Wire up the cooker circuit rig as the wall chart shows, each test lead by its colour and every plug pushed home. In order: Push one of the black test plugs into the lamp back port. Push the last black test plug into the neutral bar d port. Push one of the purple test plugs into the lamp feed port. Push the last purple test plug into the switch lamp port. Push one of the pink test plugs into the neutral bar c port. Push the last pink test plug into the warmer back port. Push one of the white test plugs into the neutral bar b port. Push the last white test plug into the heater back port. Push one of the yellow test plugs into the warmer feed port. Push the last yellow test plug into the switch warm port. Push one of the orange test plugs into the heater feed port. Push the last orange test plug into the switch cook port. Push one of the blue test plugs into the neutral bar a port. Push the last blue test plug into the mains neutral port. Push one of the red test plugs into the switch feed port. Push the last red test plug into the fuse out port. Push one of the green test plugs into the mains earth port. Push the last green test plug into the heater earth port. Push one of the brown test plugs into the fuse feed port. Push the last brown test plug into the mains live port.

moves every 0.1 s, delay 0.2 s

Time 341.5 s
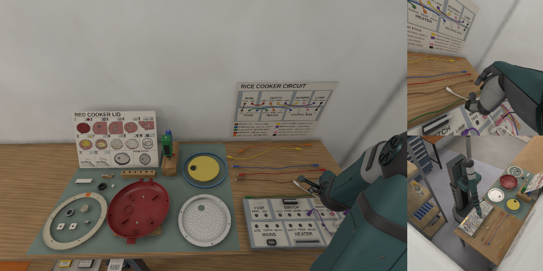C541 R609663359495593537580481557012t517528607i517567608m506543574e567544286

R492538511507511514500
R492540510507510513500
R493537509506509512500
R495529506504507509500
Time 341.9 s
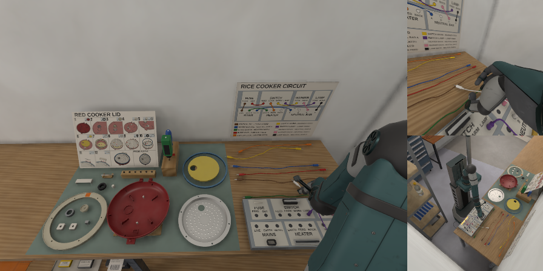C541 R605677364484586548590493543012t517528607i517567608m506543574e574553299

R497518504503504505500
R498508501502502502500
hold
R500500500
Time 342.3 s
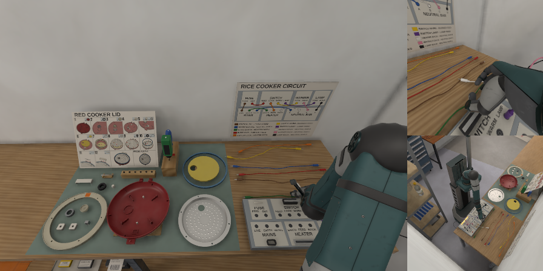C541 R604686366479582554593500536012t517528607i517567608m506543574e577559306

hold
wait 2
R505504508497498499500
R510509518495495497500
R514514526493493496500
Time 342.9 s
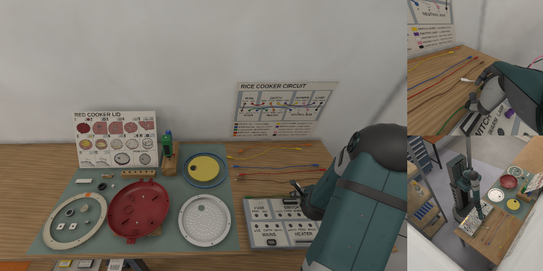C541 R604686367479583552593500537012t517528607i517567608m506543574e577560307

R517516531491492496500
R519517532491491496500
R519518531491491495500
R515519524493493496500
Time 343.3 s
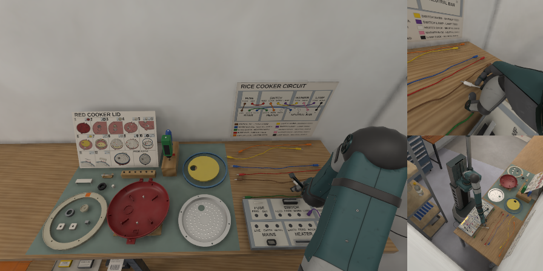C541 R611693379479589540588500547012t517528607i517567608m506543574e580567312

R510519516496496498500
R505516507498498499500
R502511502
R501505500
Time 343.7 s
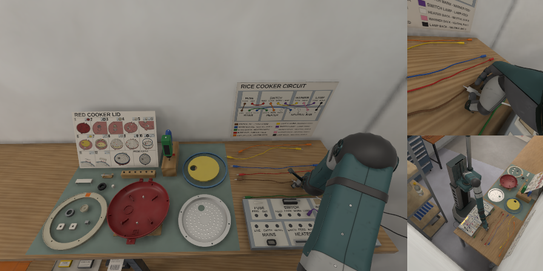C541 R615701386479593531584501554012t517528607i517567608m506543574e583575317

hold
hold
Rt500505500i500495500
hold
Ri500495500
